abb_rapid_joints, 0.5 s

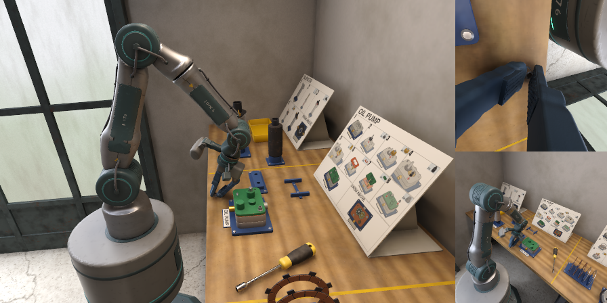R joints 2 13 132 12 57 -74, 324 35 13, -35 19 -92, -82 41 40, 8. Torso joints 32. Base. Camera 236 -830 569, 15 90 -42, 98 -20 -7
MoveAbsJ [1.9,13.2,131.5,12.3,57.3,-73.6], vmax, fine, tool0;
g_MoveTo 8.2;
Set_torso [31.7];
Set_base [0.0,0.0,0.0];

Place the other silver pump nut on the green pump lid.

MoveAbsJ [-1.2,10.3,126.5,2.2,66.8,-88.0], vmax, fine, tool0;
g_MoveTo 6.4;
Set_base [0.0,0.1,0.0];
